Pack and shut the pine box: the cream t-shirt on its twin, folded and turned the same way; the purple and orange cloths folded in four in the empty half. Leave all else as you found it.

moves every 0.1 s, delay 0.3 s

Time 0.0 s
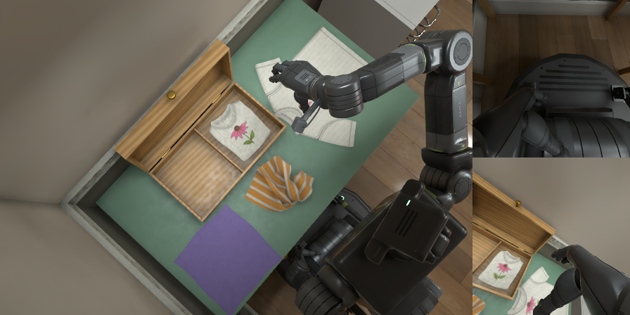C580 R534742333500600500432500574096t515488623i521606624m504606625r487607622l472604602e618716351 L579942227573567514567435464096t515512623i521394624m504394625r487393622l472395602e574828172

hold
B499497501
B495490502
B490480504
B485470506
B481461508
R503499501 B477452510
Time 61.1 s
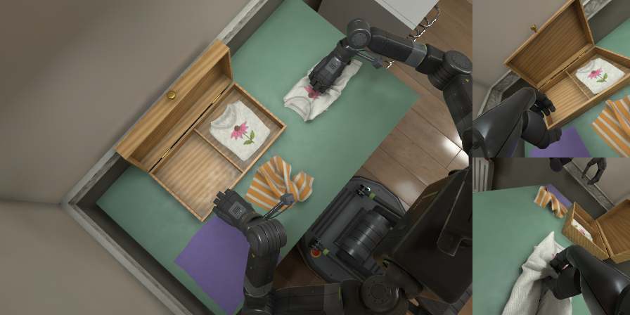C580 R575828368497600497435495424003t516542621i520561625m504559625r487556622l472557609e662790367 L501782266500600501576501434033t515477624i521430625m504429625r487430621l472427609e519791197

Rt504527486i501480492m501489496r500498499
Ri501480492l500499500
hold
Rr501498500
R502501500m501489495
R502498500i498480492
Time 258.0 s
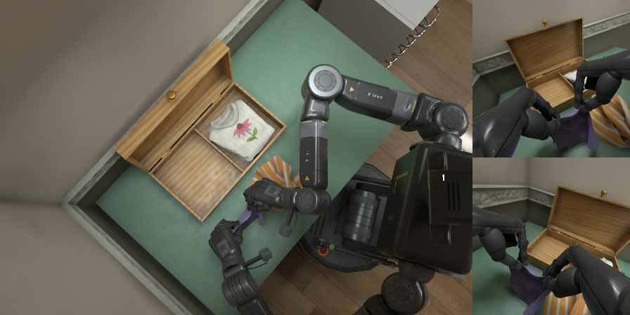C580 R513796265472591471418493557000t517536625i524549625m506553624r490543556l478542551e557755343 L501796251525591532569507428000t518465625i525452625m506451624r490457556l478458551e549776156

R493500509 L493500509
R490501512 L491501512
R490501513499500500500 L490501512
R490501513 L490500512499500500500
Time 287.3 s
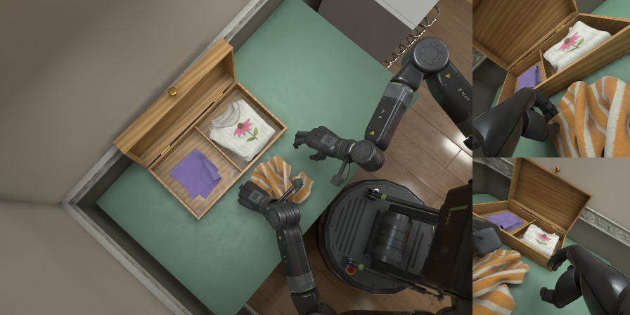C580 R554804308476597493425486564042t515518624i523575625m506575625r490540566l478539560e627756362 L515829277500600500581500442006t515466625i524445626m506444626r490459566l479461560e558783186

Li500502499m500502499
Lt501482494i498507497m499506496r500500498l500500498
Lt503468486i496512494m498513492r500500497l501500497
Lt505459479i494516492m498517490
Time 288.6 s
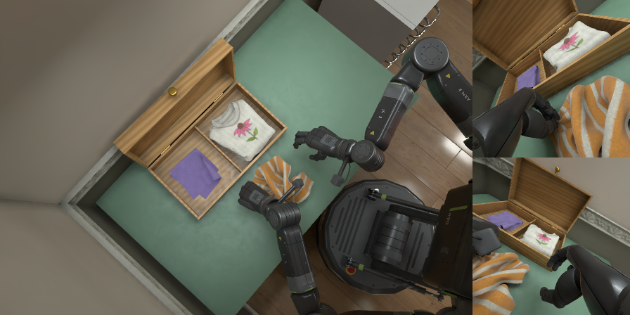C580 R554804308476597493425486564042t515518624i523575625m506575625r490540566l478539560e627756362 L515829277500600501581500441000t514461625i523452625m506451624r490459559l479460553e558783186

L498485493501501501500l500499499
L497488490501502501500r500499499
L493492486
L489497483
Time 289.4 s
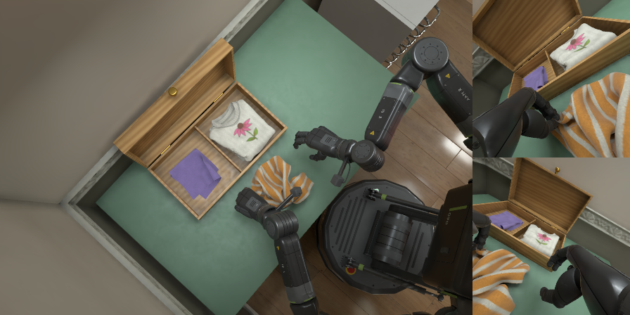C580 R554804308476597493425486564042t515518624i523575625m506575625r490540566l478539560e627756362 L511824270498600501580502440000t514461625i524452625m506451624r490457556l478458551e558780179

L488498481501501501500
L488498481500502501500
L488498481
L489498482500501500500
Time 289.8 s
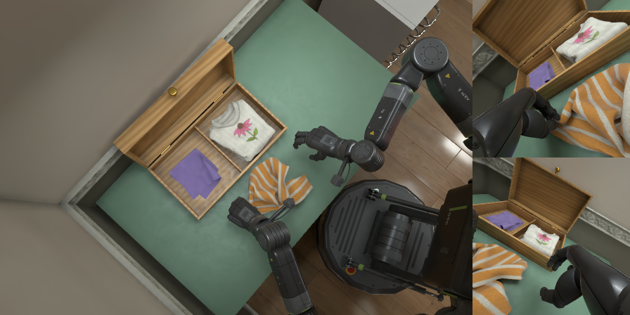C580 R554804308476597493425486564042t515518624i523575625m506575625r490540566l478539560e627756362 L506824262498600502578503438000t514461624i524452625m506451624r490457556l478458551e559779173

L489498483500501500500
L490498484e501495491
Re499497499 L491498485500501500500
L491498486501501500500
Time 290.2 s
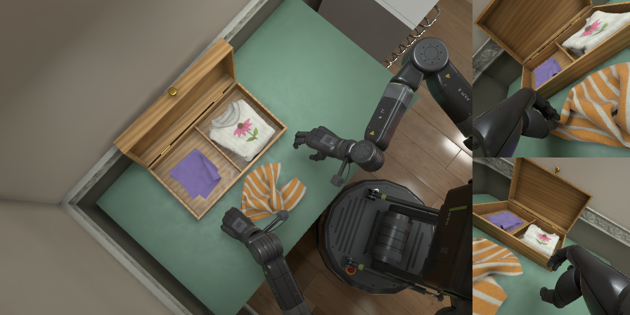C580 R554804308476597493425486564042t515518624i523575625m506575625r490540566l478539560e627756362 L501823255498600502577503436000t514461624i524452625m506451624r490457556l478458551e560779169

L492498487501501501500
L496499491
hold
hold
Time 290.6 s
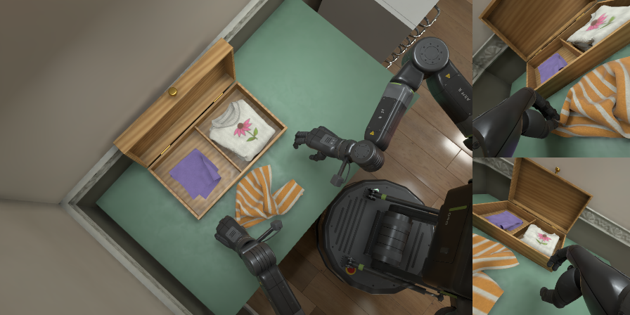C580 R554804308476597493425486564042t515518624i523575625m506575625r490540566l478539560e627755362 L497823249498600502576503435000t514461624i523452625m506451624r490457556l478458551e560777165

L501499501
hold
R500499499500501500500t500501500i500499500m500499500 L501499500500501499500
R496500496500503499500t500506500i500497500m500497500r500500499l501500499 L500498500501501498500
R492502493500506499500t500501500i500499500m500499500r500499500l501500500 L500498499502501498500
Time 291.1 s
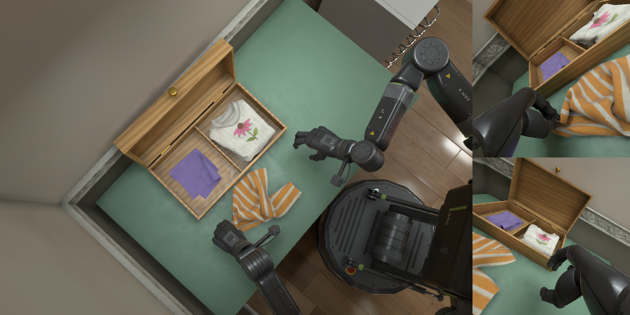C580 R554804308476597493425486564042t515518624i523575625m506575625r490540566l478539560e627755362 L496823247497600503576504435000t514461624i523452625m506451624r490457556l478458551e560777165

R489503491500507498500r500500501 L500498499503502497500
R488503490500508498500r500500501 L500499499504502497500
R487503489500509498500 L500498499505502496500
R486503489500510498500 L500499499504502496500
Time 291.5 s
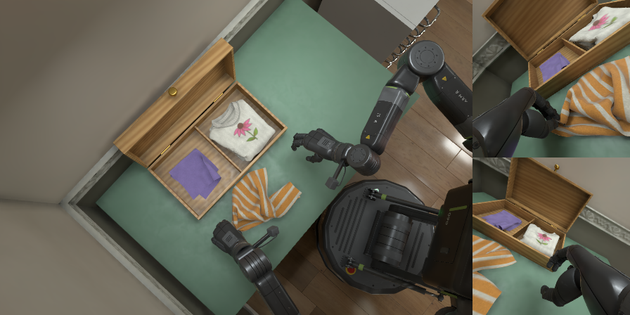C580 R551805306477597495429487569038t515521624i523574625m506574625r490540566l479539560e622755358 L496823247500600505575503434000t514460624i523452625m506451624r490457556l478458551e560777165

R485503488500510497500 L500498499504503496500
R485504488499510497500e478501475 L501499500505503496500
R485504487499510497500 L500498499505502495500
R484504487500511498500 L500498499505502495500
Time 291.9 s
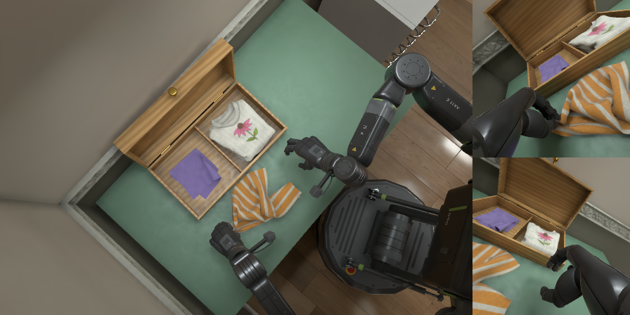C580 R545807301480598497438490578039t515520624i523574625m506574625r490540566l479539560e613757349 L496823247506599511573503432000t514460624i523452625m506451624r490457556l478458551e561778165

R483504487500511498500 L501498500505503495500
R483504488500511497500 L500499500505503496500
R483504488500511497500 L500499500505503495500
R484505488500511497500 L500499499505502495500
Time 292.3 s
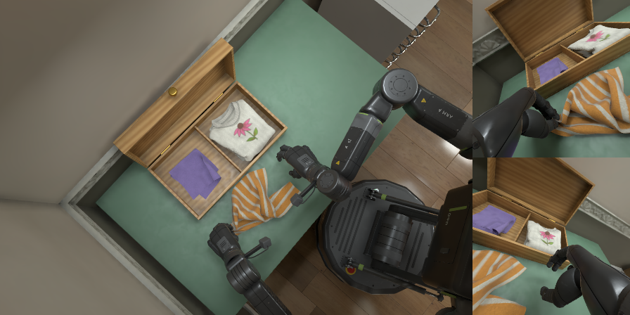C580 R539809296484599499450493586039t515520624i523574625m506574625r490540567l479539560e605758339 L496823247513598518571503430000t514460624i523452625m506451624r490457556l478458551e561779165

R485509489499510497500 L501498499504502496500
R486512492499510497500 L501498500503502497500
R487516494499510498500 L501498501502502497500
R488517495499509498500 L501499500502502498500i494516492
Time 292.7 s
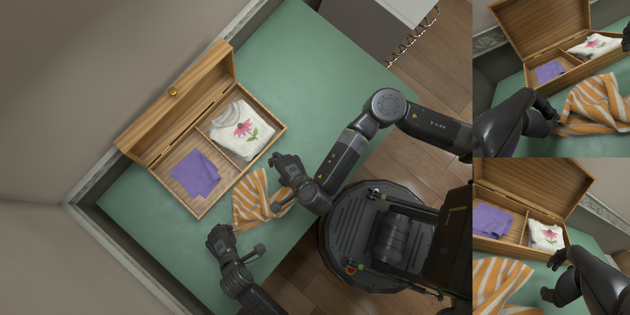C580 R532812291489599501464495593039t515520624i523574625m506574625r490540566l479539560e598760326 L496823247520595524569504428000t514460624i523452625m506451624r490457556l478458551e561781166

R489516495499508498500 L501498500502502498500
R490515496499508497500
R491513496499507498500 L501498500501501498500
R492511497499506498500 L501498500501501499500
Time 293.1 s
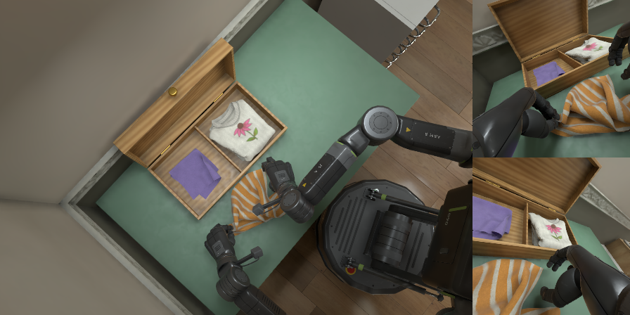C580 R526819288493600501476498597039t515520624i523574625m506574625r490540567l479539560e595764315 L496823247524594526567504426000t515460624i525453625m506451624r490457556l478458551e561781167

L501498500501501499500
hold
hold
hold
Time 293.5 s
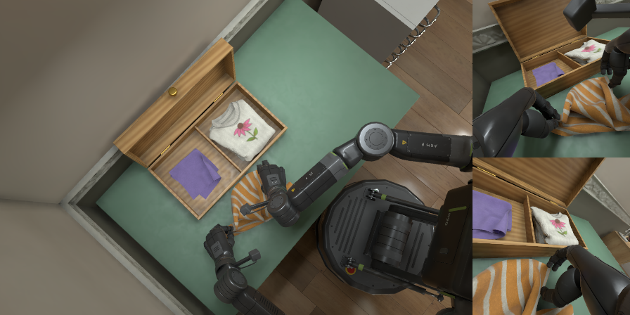C580 R523824286497600500484500599039t515520624i523574625m506574625r490540567l479539560e594767307 L496822246526593527566504425000t515460624i525453625m506451624r490457556l478458551e561781168

L501499501
R501500500499499500500
R500503499498493499500t500505500i500497500m500497500r500500499l500500499e500498504
R500505498497490499500t500500501i500499500m500499500l499500500
R500507499498492499500t500505499i500497499m500497499l500500499
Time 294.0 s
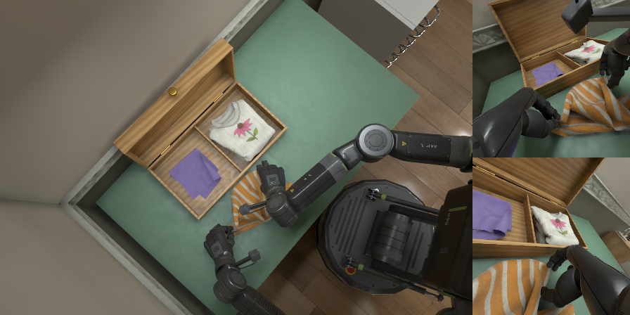C580 R523824287496600500484499599039t515520624i523574625m506574625r490540567l479539560e594767307 L496822247526593527566503425000t515460624i525453625m506451624r490457556l478458551e561781169

R501508499t500499500i501500500m499500500l500500501
R501509500501499500500m500501500l501500500
R501507500i500501500m500501500
R501505500502500501500
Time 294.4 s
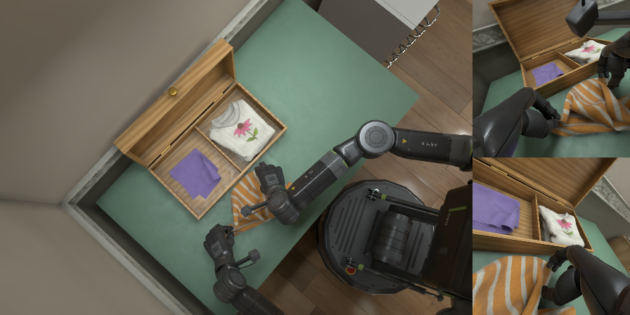C580 R523827286498600497474503596033t515523624i523571625m506572625r490540566l479539559e594767309 L496822247526593527566503425000t515460624i525453625m506451624r490457556l478458551e561781169

R502503500
Rm500500501
hold
Li493516492
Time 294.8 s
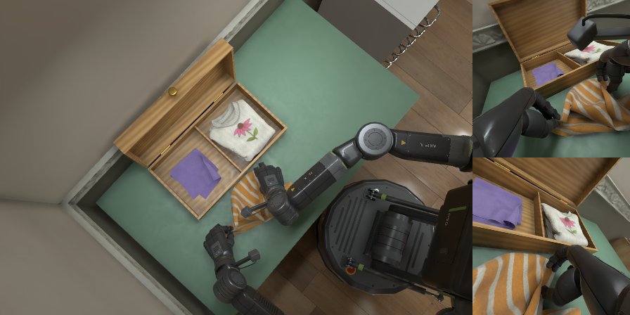C580 R523829286497600499474500596036t515521624i524572625m506572625r490540566l479539559e594769308 L496822247526593527566504425000t515460624i525453625m506451624r490457556l478458551e561781168

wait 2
Lt505463480m498516490
Li494517491
Rm501501501
hold
Lm498516491
Rt500503500i500498500m500497500
R501503500t500505500i500496500m500495500
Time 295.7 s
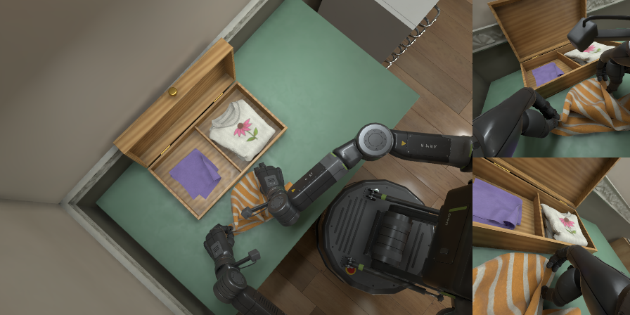C580 R523829286497600499474500596036t515521624i524572625m507572625r490540566l479539559e594769308 L496822247526593527566503425000t515459624i524452625m506452624r490457556l478458551e561781169

hold
Rt500505500i500497500m500496500
Rt501505500i500496500m500496500
Rt501505500m500496500
Rt501506500i500496501m500496501
Rt501501500i500497501m500496501
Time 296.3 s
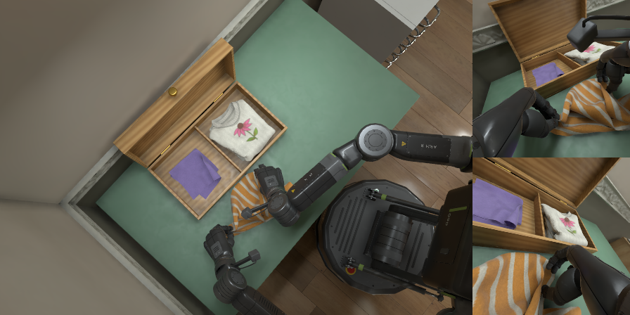C580 R523829285497600499473500596029t514524624i524568625m507566625r490540566l479539559e594769308 L496822246526593527566503425000t515459624i524452625m506452624r490457556l478458551e561781169

Ri500495500m500495500
Ri500493500m500495500
Rm500495500
Ri500494500m500495500
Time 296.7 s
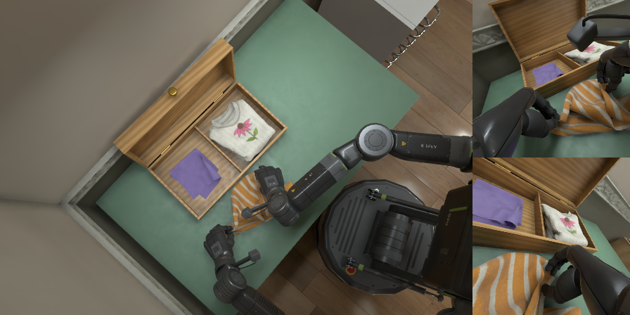C580 R522829286497600499473500596022t515525625i524563626m507561625r490540566l479539559e594769308 L496822247526593527566503425000t515459624i524452625m506452624r490457556l478458551e561781169

Ri500493500m500495500
Ri500493499m500495500
Ri500492499m500495500
Ri500494499m500495500
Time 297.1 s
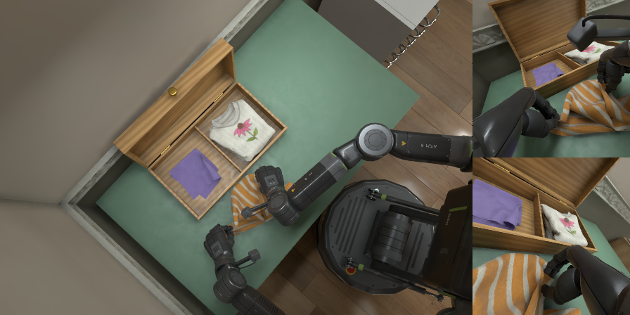C580 R522829286497600499474500596016t515524625i524556626m507555625r490540566l479539559e594769308 L496822247526593527566503425000t515459624i524452625m506452624r490457556l478458551e561781169

Rt501512498i499496499m499497499
Rt502526493i496490496m498492495r500501498l500500498
Rt504538485i495485493m498486491r500500497
Rt505535484i495486492m499485491r500500497l501500497
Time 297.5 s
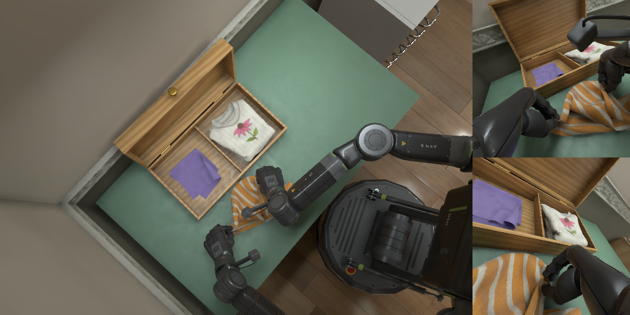C580 R522829286497600499474500596008t515525624i524548625m507548625r490540566l479539559e594769308 L496822247526593527566503425000t515459624i524452625m506452624r490457556l478458551e561781169

Ri495485492r500500497
Rt505533485r500500497l501500498
Rm498486492r500500497l500500498
Rt505534484r500500497l500500498
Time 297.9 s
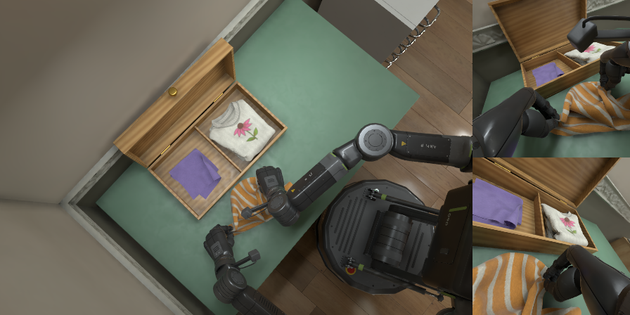C580 R522829286497600499473500596000t514534623i523546624m505545623r490540563l479539557e594769308 L496822247526593527566503425000t515459624i524452625m506452624r490457556l478458551e561781169

R502502501501500500500m498485491l500500498
Rr500501498l500501498
Rt504534484l500501498
Rr499501498
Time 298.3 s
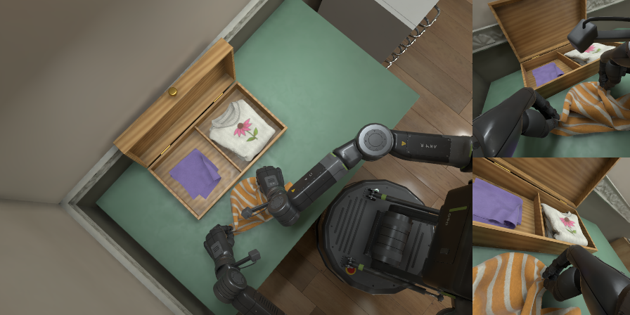C580 R523829286497600499473500596000t515535623i524546624m506545624r490540559l479539554e594769308 L496822247526593527566503425000t515459624i524452625m506452624r490457556l478458551e561781169

Rr499501499l500501499
Rt504535483
Rr500502499l500501499
hold
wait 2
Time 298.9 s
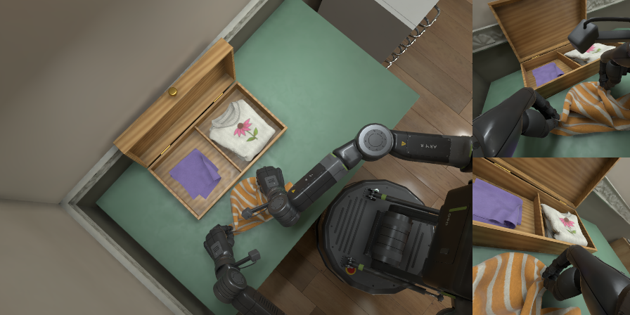C580 R523829286497600500473499596000t515535623i524546624m506545624r490542557l478541551e594769308 L496822247526593527566503425000t515459624i524452625m506452624r490457556l478458551e561781169

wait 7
R503496501501498501500 L502495500499499502500
R504490501501496501500 L502490500498499503500
R505483501501495502500 L502486499497499504500
R506479500501494502500 L502484499497499504500
